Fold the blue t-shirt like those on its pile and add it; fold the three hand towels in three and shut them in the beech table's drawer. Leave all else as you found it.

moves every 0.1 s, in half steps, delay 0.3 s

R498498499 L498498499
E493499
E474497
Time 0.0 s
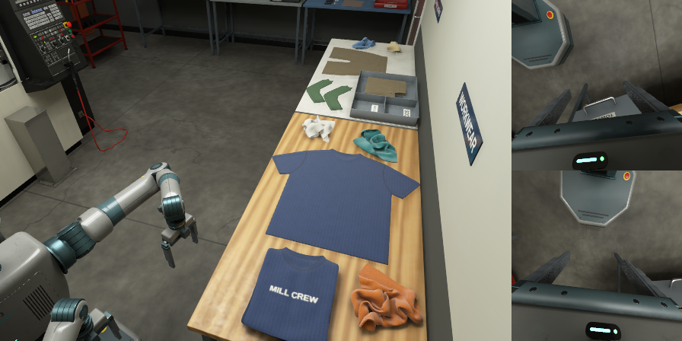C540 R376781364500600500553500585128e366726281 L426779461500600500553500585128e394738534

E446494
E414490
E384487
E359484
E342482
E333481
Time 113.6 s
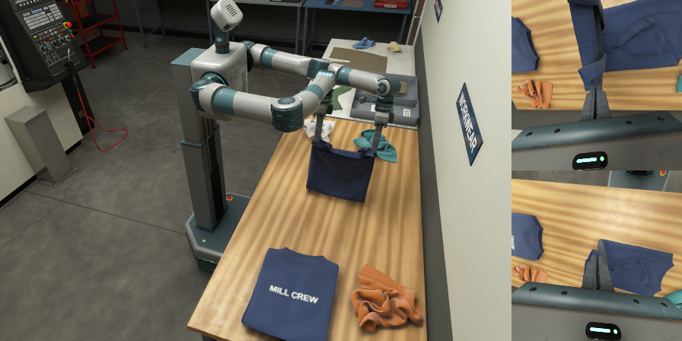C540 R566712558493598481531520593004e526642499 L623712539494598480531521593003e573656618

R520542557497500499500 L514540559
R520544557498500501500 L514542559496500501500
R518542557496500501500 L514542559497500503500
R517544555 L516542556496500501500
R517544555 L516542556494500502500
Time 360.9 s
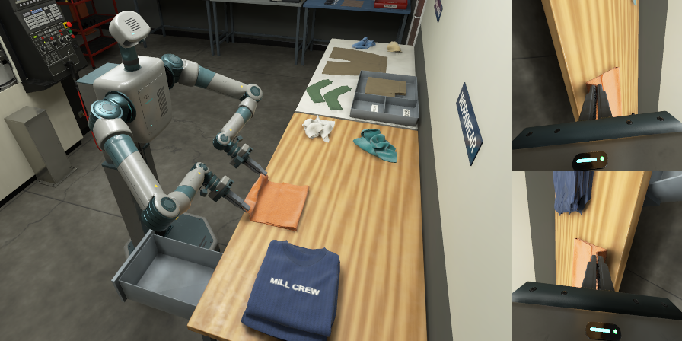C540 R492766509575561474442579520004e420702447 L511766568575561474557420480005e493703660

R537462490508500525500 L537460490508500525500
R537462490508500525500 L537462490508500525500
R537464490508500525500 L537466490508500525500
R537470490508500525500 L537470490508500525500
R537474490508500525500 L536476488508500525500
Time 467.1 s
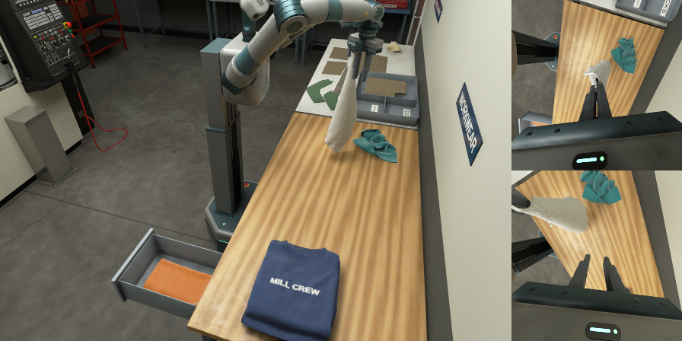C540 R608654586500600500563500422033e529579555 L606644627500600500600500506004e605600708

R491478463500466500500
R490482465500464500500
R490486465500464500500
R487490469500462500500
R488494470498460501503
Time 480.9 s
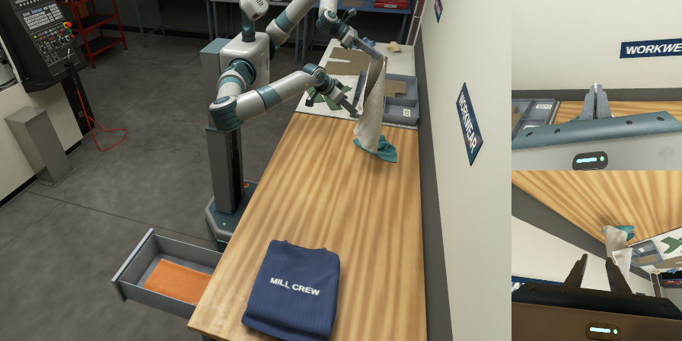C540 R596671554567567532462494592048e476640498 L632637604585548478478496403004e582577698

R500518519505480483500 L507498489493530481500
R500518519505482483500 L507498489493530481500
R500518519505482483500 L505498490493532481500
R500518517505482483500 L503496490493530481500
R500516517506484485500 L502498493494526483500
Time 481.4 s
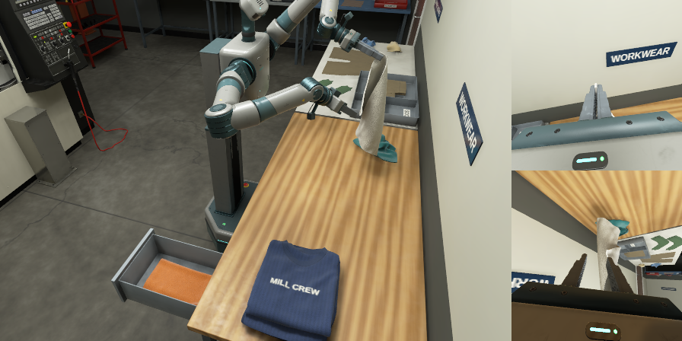C540 R596675557569557544448497586048e471647497 L633636601584535458457496410004e586579706

R499514515504486488500 L500498494495522485500
R498510511503490490500 L501498496497516491500
L499498498497510492500
R498500505501496497500 L498496501499506496500
R499498504
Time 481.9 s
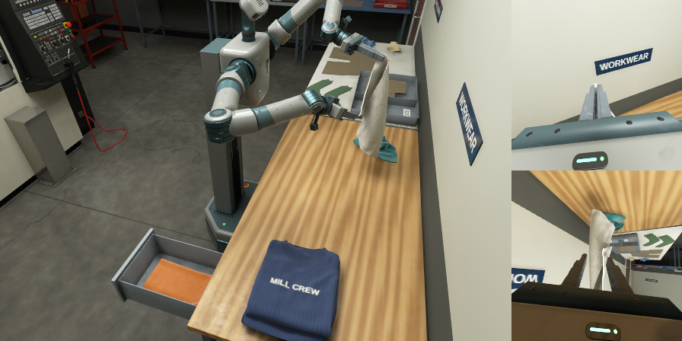C540 R597679560569548554438500579048e470651497 L635636598578523442440499420004e593585714

R499498504
hold
hold
hold
hold
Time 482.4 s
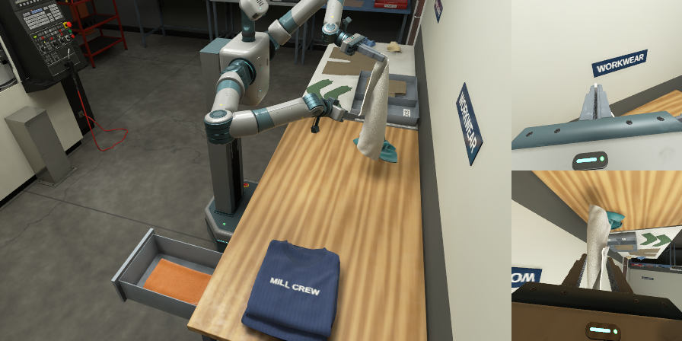C540 R597680560568547556436500577048e470652497 L634636598576521439437500422004e595587716

L498496505
L498496507
hold
hold
hold
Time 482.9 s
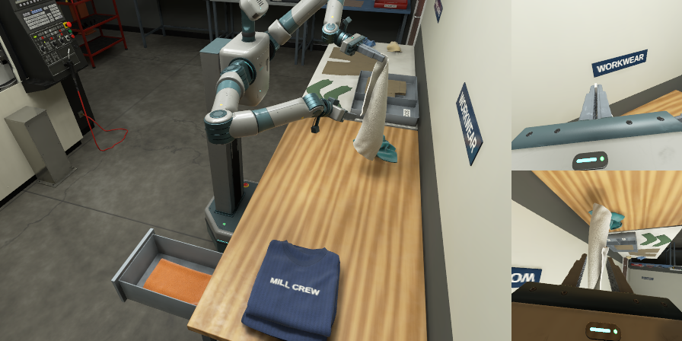C540 R597680560568547556436500577048e470652497 L635636598576521439437500422004e595587716

hold
hold
hold
hold
hold
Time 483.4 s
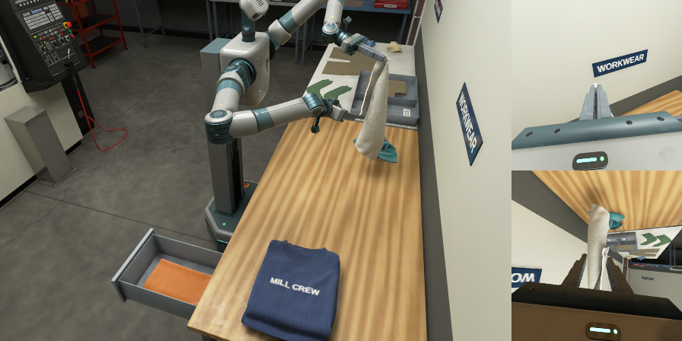C540 R597680560568547556436500577048e470652497 L635636598576521439437500422004e595587717

hold
hold
hold
hold
hold
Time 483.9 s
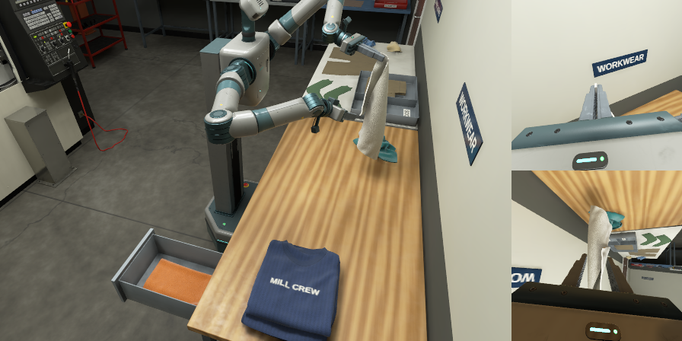C540 R597680560568547556436500577048e470652497 L635636598576521439437500422004e595587716

hold
hold
hold
hold
hold
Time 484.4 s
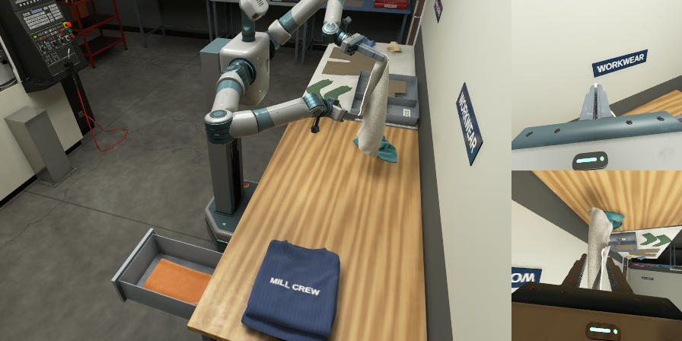C540 R597680560568547556436500577048e470652497 L635636598576521439437500422004e595587716

hold
hold
hold
hold
hold
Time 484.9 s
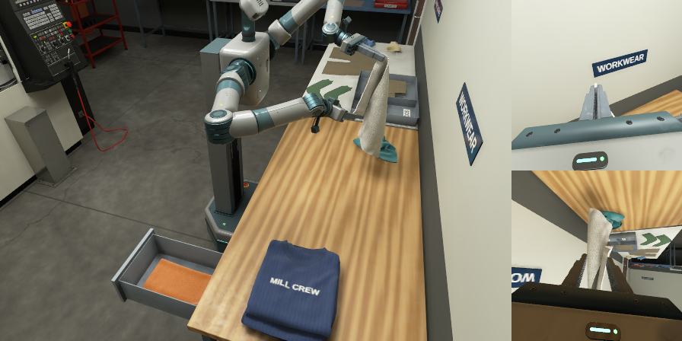C540 R597680560568547556436500577048e470652497 L635636598576521439437500422004e595587716

hold
hold
hold
hold
hold
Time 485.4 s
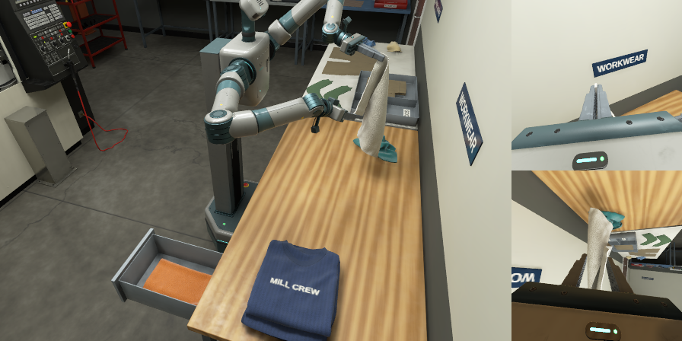C540 R597680560568547556436500577048e470652497 L635636598576521439437500422004e595587716

hold
hold
hold
hold
hold
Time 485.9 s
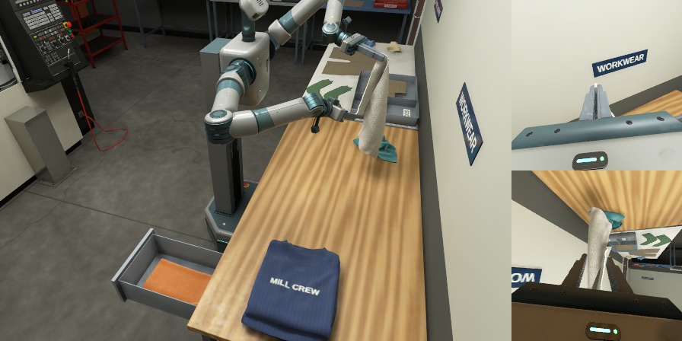C540 R597680560568547556436500577048e470652497 L635636598576521439437500422004e595587716

hold
hold
hold
hold
hold
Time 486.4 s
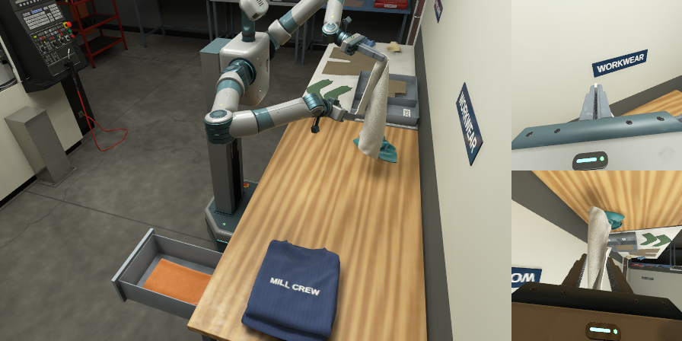C540 R597680560568547556436500577048e470652497 L635636598576521439437500422004e595587716

hold
hold
hold
hold
hold
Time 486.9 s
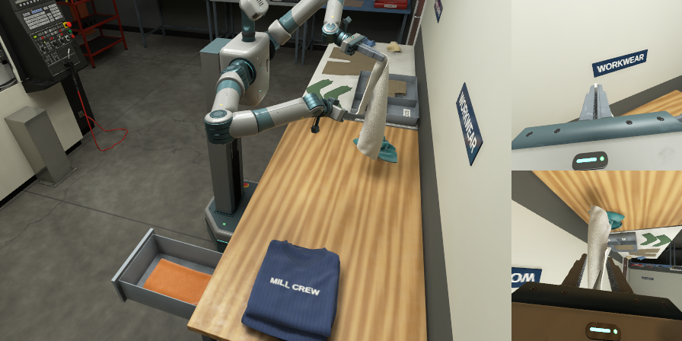C540 R597680560568547556436500577048e470652497 L635636598576521439437500422004e595587716

hold
hold
hold
hold
hold
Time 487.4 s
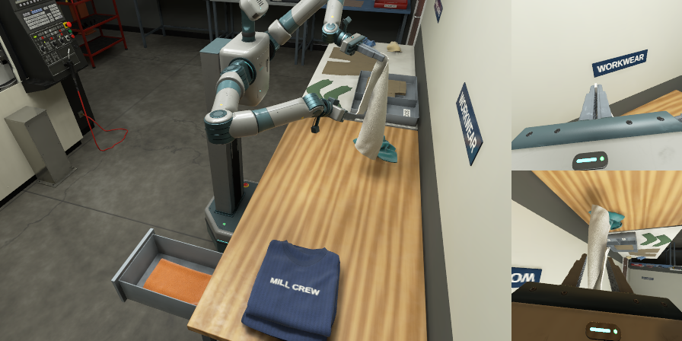C540 R597680560568547556436500577048e470652497 L635636598576521439437500422004e595587716

R498500507
R500500511501500497500
R503504520
R507506527504502499497e515494499
R511510537506502498500e521492499
R513512542508502497500
R514514546507502495500
R515514548508502497500
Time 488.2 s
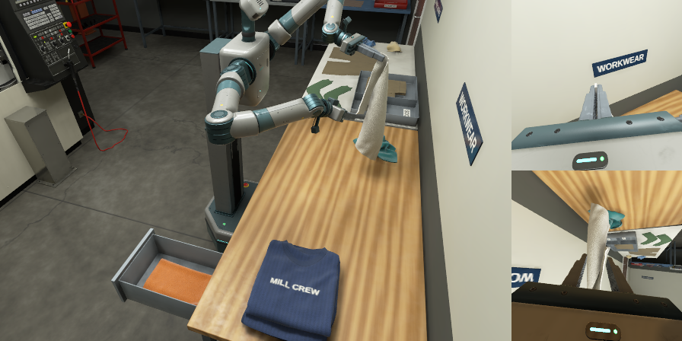C540 R597681562569546556437500577045e471652496 L635636598576521439437500422004e595587716

R513514549508502497500
R513514549508502497496
R514514546507504495500
R514514546507504495500
R516516545507502495500e541486503
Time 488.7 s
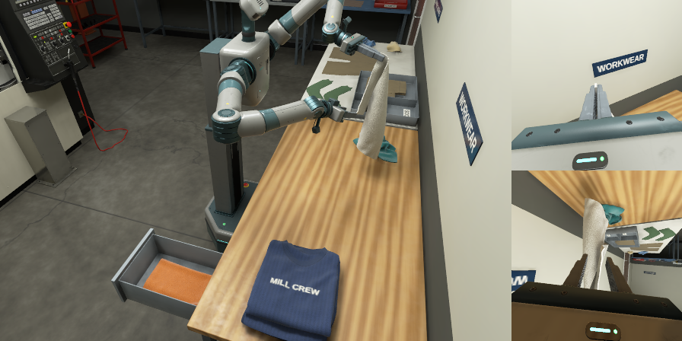C540 R601684572571541558438496578044e477651496 L635636598576521439437500422004e595587716

R515516543506502498497e546484505
R521516541
R526514540
R533516535
R539516533500500500496
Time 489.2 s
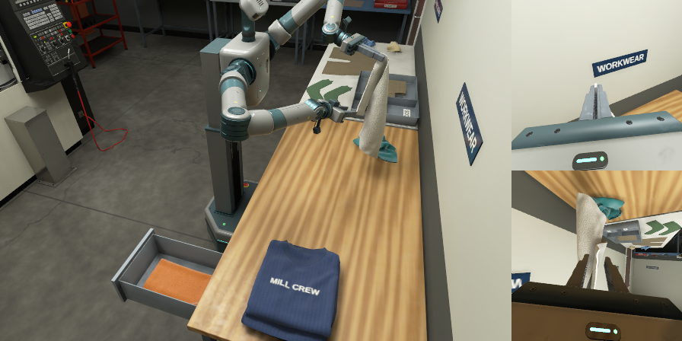C540 R604688580573536558439494579038e483650497 L635636598576521439437500422004e595587716

R540516530
R538516531
R536516530
R534514531
R529512528
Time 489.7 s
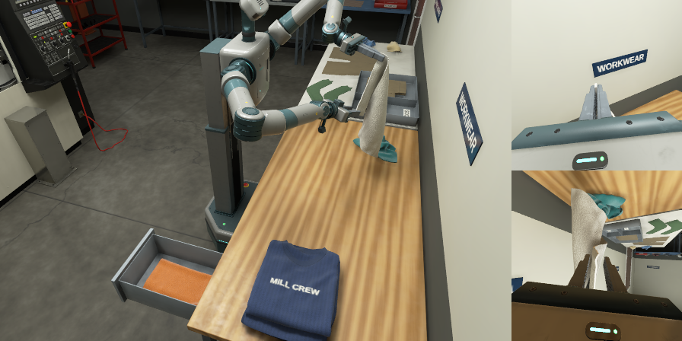C540 R612692587573536559439494579034e497653498 L635636598576521439437500422004e595587716

R525510523
R517508517
R511504513
hold
hold
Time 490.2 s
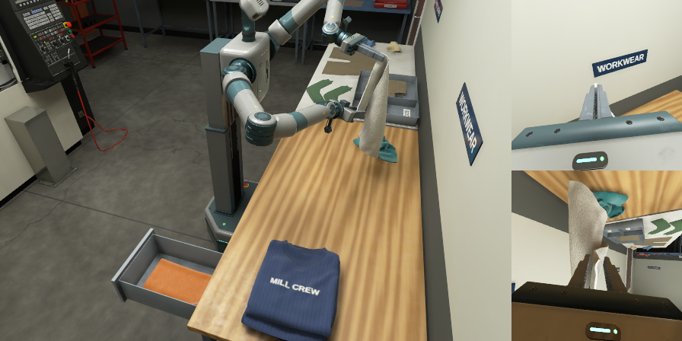C540 R619695592573536558439494579034e504657500 L635636598576521439437500422004e595587716

hold
hold
hold
hold
hold
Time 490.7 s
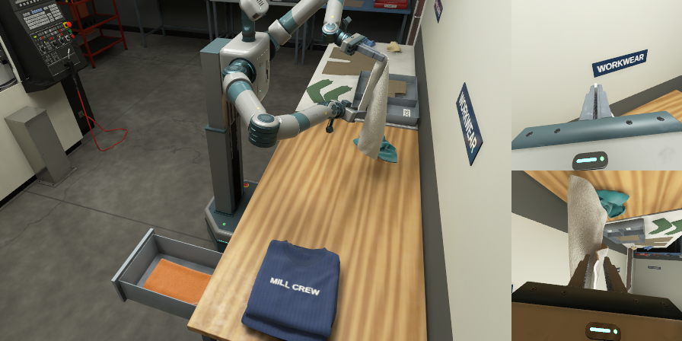C540 R620696593573536558439494579034e506659500 L635636598576521439437500422004e595587716

hold
hold
hold
hold
hold
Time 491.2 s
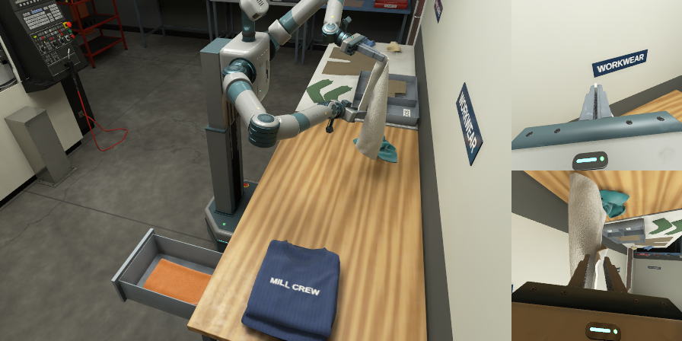C540 R620696593573536558440494579034e506659500 L635636598576521439437500422004e595587716

hold
hold
hold
hold
hold
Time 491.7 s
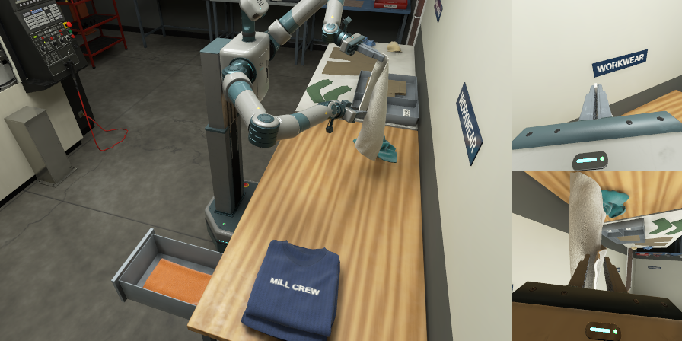C540 R620696593573536558440494579034e506659500 L635636598576521439437500422004e595587716

R497498503500500500492
R496496501500500500484
R494496502
R494496502500500500492
R494496502
hold
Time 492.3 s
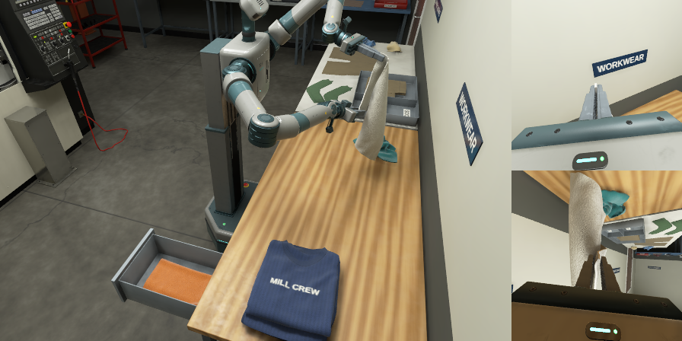C540 R620695593573536558440493579018e506659500 L635636598576521439437500422004e595587716

R496496501
hold
R497498503
R497498503499500498495
R498498505499500498495
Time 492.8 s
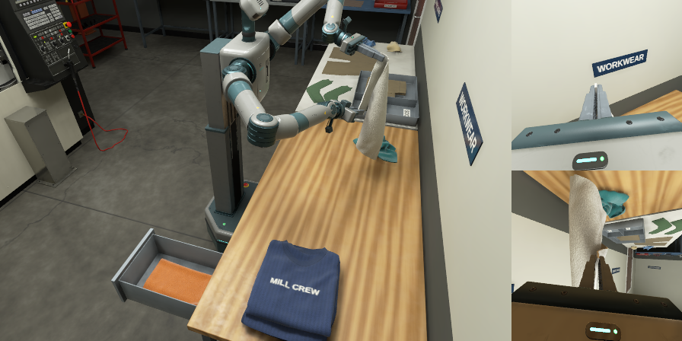C540 R619695593573536558440493579009e505658500 L635636598576521439437500422004e595587716

R499498504500500500495
hold
hold
hold
R497498503500500500490
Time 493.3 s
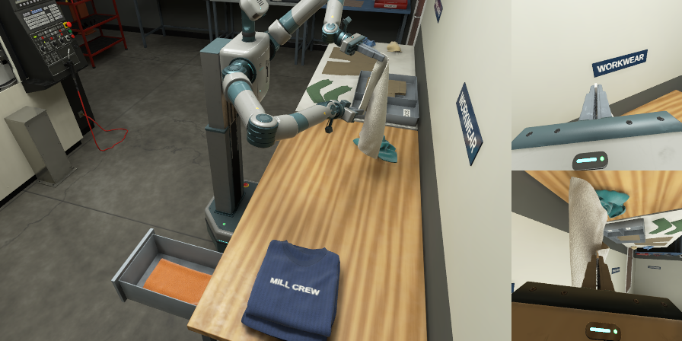C540 R619695593573536558439494579004e505659500 L635636598576521439437500422004e595587716

hold
hold
hold
hold
hold
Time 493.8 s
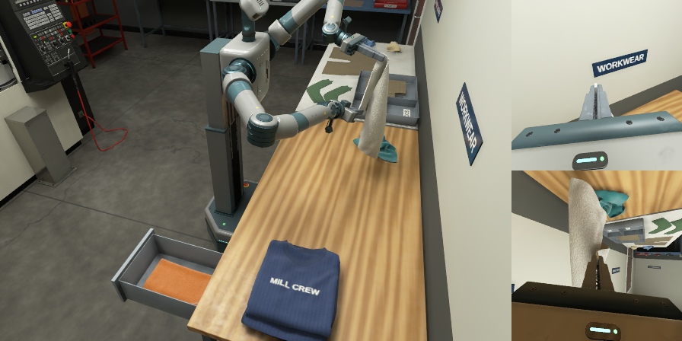C540 R619695593573536559440493579003e505658500 L635636598576521439437500422004e595587716

hold
hold
hold
hold
hold
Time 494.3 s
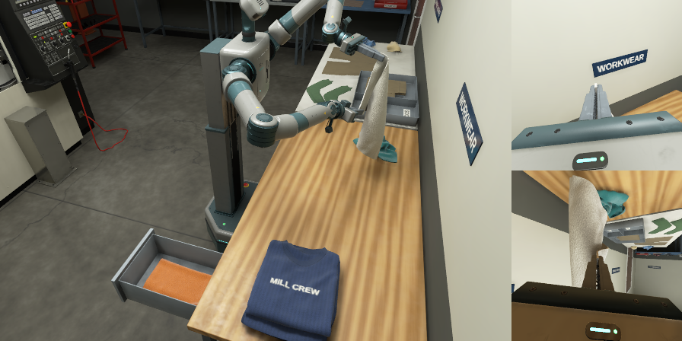C540 R619695593573536559440493579003e505658500 L635636598576521439437500422004e595587716

hold
hold
hold
hold
R497498503 L498498505500498500500
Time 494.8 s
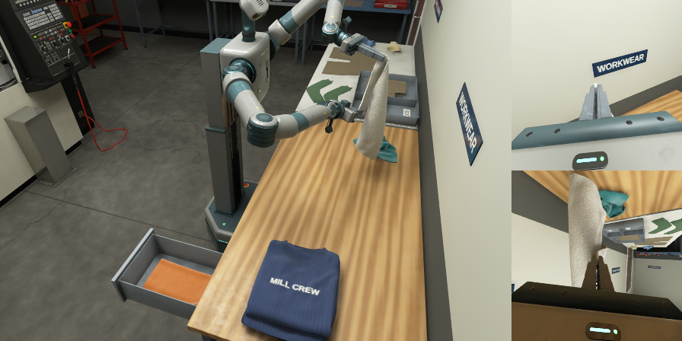C540 R619695593573536559440493579003e505658500 L635636598576521439437500422004e595587716

R493496505498498501500 L498498507499496503500
R487494506494498502500 L495500510498494505500
R482490508492496503500 L494500515496490508500
R475488509491496505500 L492502520496486512500
R472486510488494508500e499440503 L491502524495484517500
R465482510486492509500e498434505 L488504527494480519500
R463480511484492510500e498432507 L487504530495478521500
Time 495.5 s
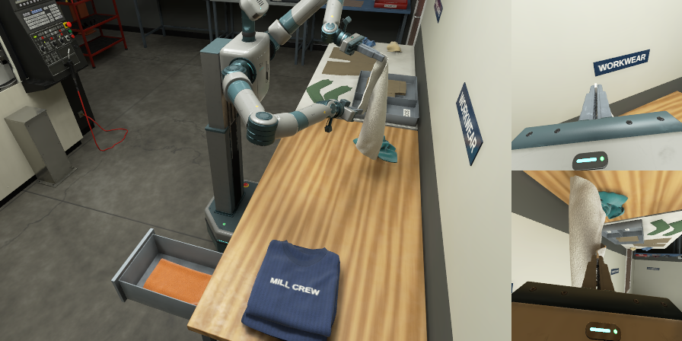C540 R618694593572538559439494579003e504656500 L634637599577522441440498420004e595586716

R462480513484492510500 L486506532495476521500
R463480511484492510500 L486506532495476521500
R463482511484490510500 L486506532493476522500
R463482511484490510500 L486504532493476522500e485486494
R463484511485490512500 L487502534493476523500e484486497
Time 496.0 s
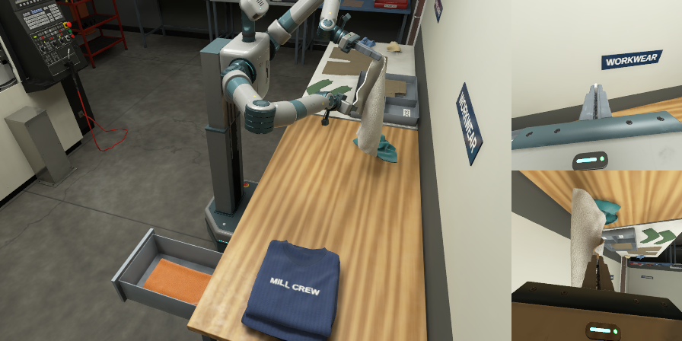C540 R611691594566548558435498576003e502643501 L632638605582532452454486412004e591583714

R463482509485492512500 L485502537493476523500
R464482506484492510500 L483502538493476523500
R464482506484492510500 L483502536495476521500
R467482507484490510500 L483504536495476521500
R467482507484490510500 L483506536495476521500
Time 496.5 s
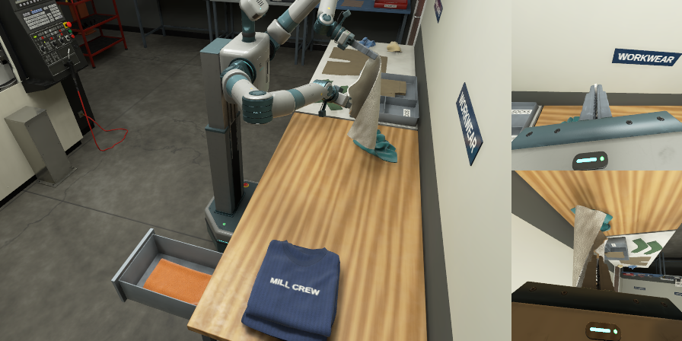C540 R604688595559558556431501572003e501637502 L630639610583542463471477407004e588581713

R468482507484490510500e506466511 L483506536493476523500
R468480505484492510500 L483506538493476523500
R468480505484492510500 L481504536493476522500
R468480507482492510500 L479506537493476522500
R470480506483490512500 L477506538493476522500
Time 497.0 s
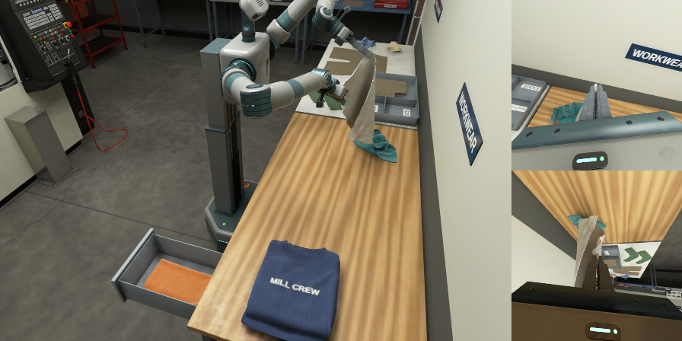C540 R597684596552568553426504567003e500631503 L626640617580554475492470405004e587579714

R472478505485490512500 L479506537493476523500
R474478505484492510500 L479506537495476523500
R472478505484492510500 L476508536495476523500
R474478505484492510500 L475508536495476521500
R474476505484492510500 L473508537493476522500e498500511
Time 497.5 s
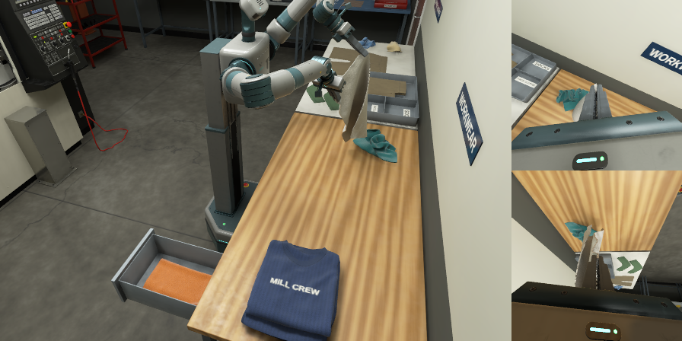C540 R591680596543577547422505562003e501624505 L622642624574566486513465407004e586578716

R474478505484492510500 L473508537493478522500e498500513
R475478507484490510500 L475508536493476522500
R477478506484490510500 L473508537493476523500
R479476507484490510500 L472510535493476523500
R479476507484492510500 L471510533493476523500
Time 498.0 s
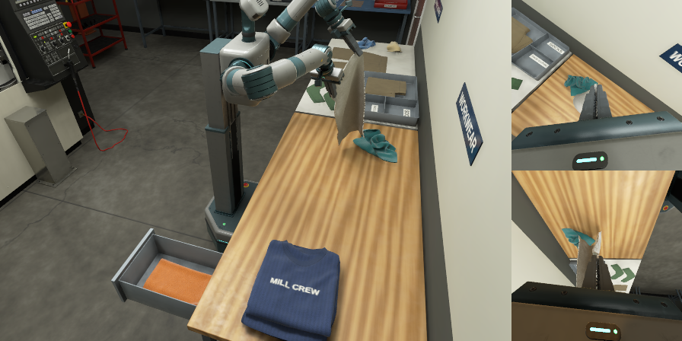C540 R586676596535585540418507557003e503617508 L618644631564577494534465413004e585578718

R477476508485492512500e517462526 L472512535495478523500
R477478508484492510500 L470512536495476521500
R479478507484492510500 L468514535495476521500
R481480507484492510500 L467514533493476522500
R481480507485490512500 L467516533493476523500
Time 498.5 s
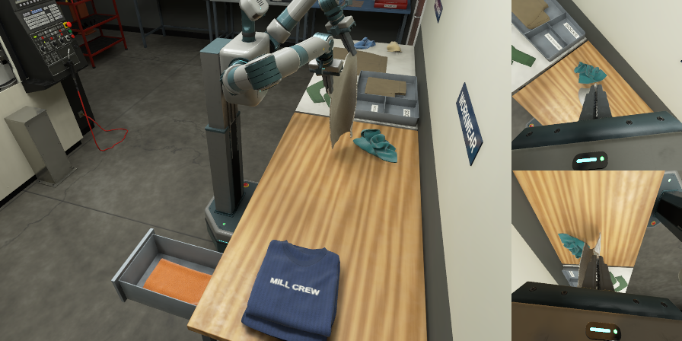C540 R582672597526591532414506551003e506610513 L612646638551586500554468422004e586579722

R482480508485490512500 L467516533493476523500e508510523
R482480510484490510500 L467518533493476523500e508508523
R482480508484492510500 L467516533493478523500
R481480507484492510500 L466516535493478523500
R481480507484492510500 L466516535495476523500
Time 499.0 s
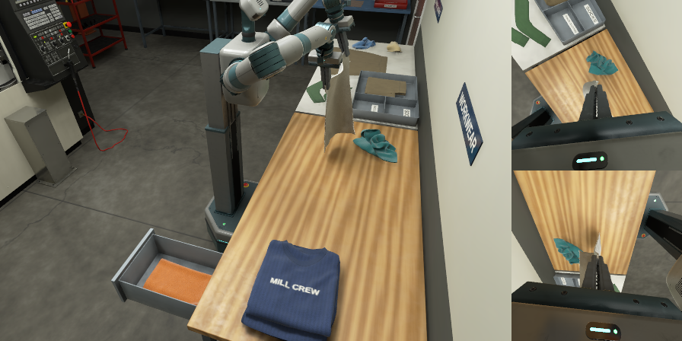C540 R577667598516596523410505544003e511602520 L605650645535594504573476436004e588581728

R483480506484492510500 L465518533495476523500
R483480506484492510500 L467518533495476523500
R483480506484492510500 L466518531493478522500
R486480507484492510500 L466516531493478522500e506518536
R486482507486492509500 L467514528494480519500
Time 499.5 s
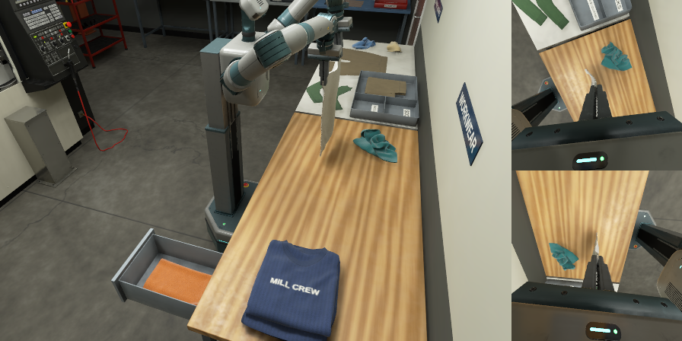C540 R574664599509599513408504539003e514597524 L599654651520598504585485449004e589583733

R487484506488492508500 L470512523495482517500
R489486506491494505500 L476510517496486514500
R492490503493496505500 L482508510498490511500
R494492502e505490513 L488504508
L491502505499496504500
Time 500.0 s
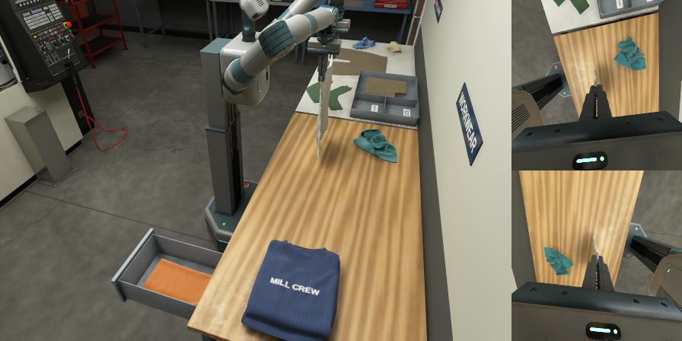C540 R572660600502600503406501534003e518592531 L593657657505600501593496463004e590586741

hold
L496498501
hold
hold
hold
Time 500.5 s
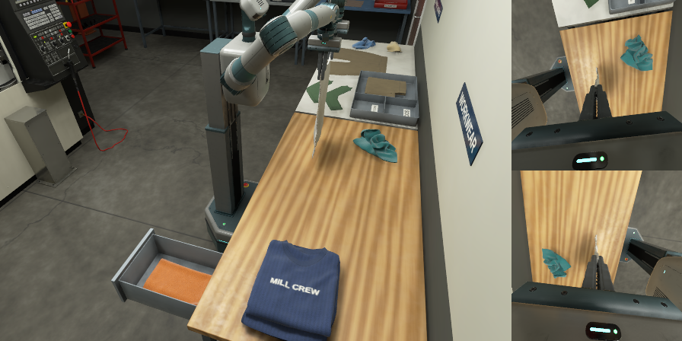C540 R571659601500600500405500532003e518590533 L590659659499600500595501468004e591588743

hold
hold
R496500499 L496498499
hold
R497500499
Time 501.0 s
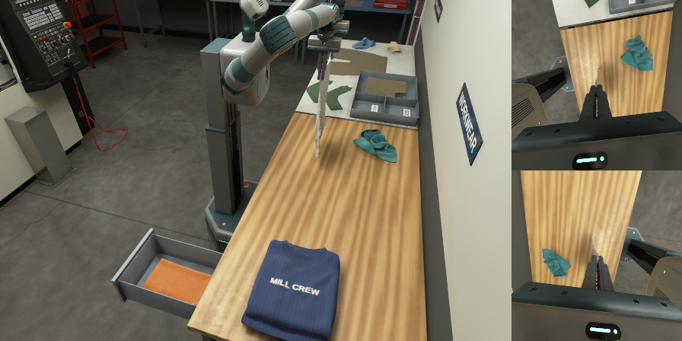C540 R571659600500600500405500532003e518590533 L591659658499600500595501468004e591588743

hold
R498498501
hold
hold
hold
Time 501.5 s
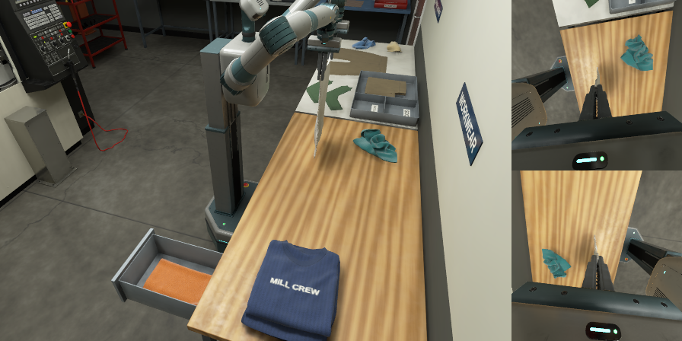C540 R571659600500600500405500532003e518590533 L590659658499600500595501468004e591588743

hold
hold
hold
hold
hold
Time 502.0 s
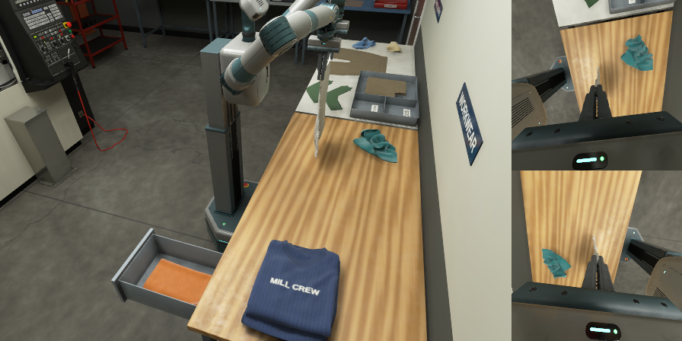C540 R571659600500600500405500532003e518590533 L590659658499600500595501468004e591588743

hold
hold
hold
hold
hold
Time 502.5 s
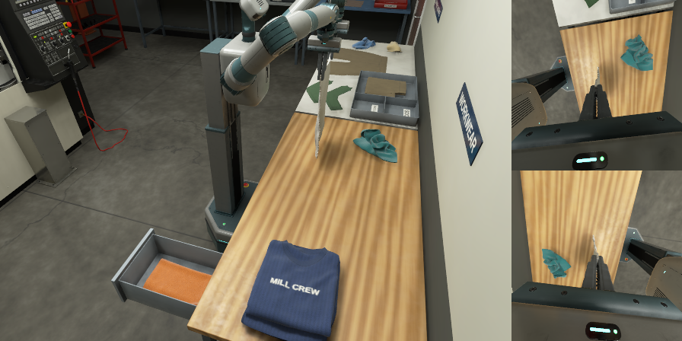C540 R571659600500600500405500532003e518590533 L590659658499600500595501468004e591588743

hold
hold
hold
hold
hold
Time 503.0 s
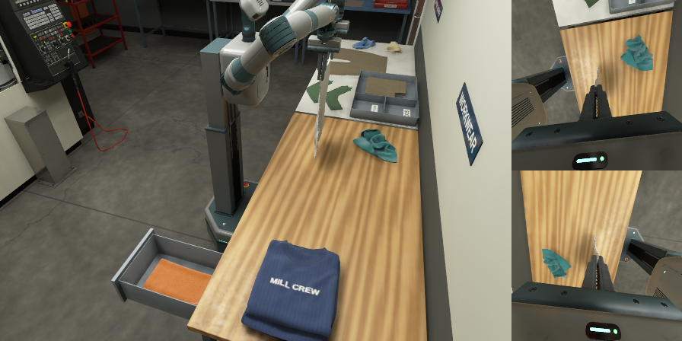C540 R571659600500600500405500532003e518590533 L590659658499600500595501468004e591588743

hold
B499498500
B497493500
B493486500
B489478500
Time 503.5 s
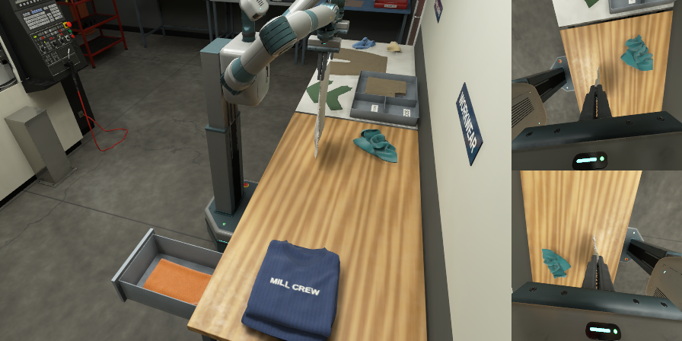C540 R571659600500600500405500532003e518590533 L590659658499600500595501468004e591588743

B484470500
B481462501
B478456501
B475450500
B472446500
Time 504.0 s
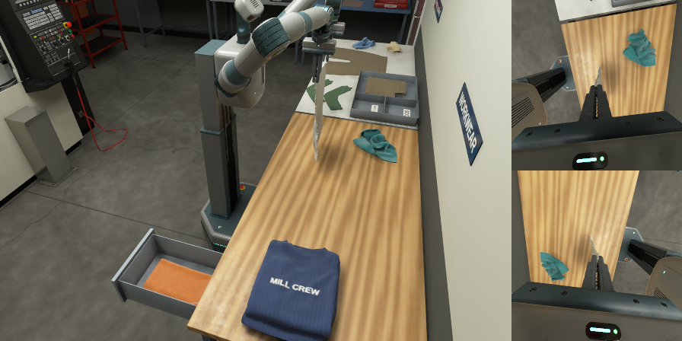C540 R563659593500600500405500532003e511590526 L582659651499600500595501468004e584588736

B471441501
B469438501
B468435500
B467434500
B467434500
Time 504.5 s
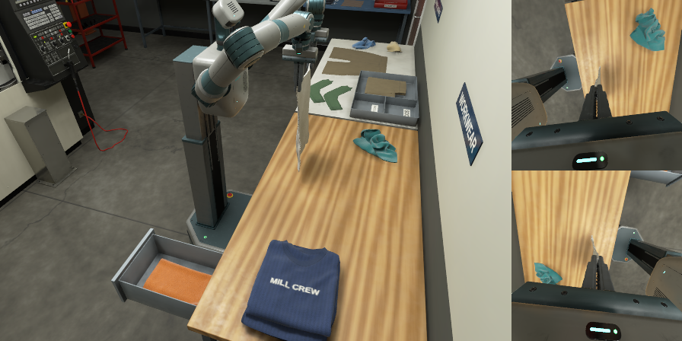C540 R541659571500600500405500532003e491590506 L560659629499600500595501468004e563588716

B467435501
L499500503 B468436501
B469438501
B471442500
B473447500
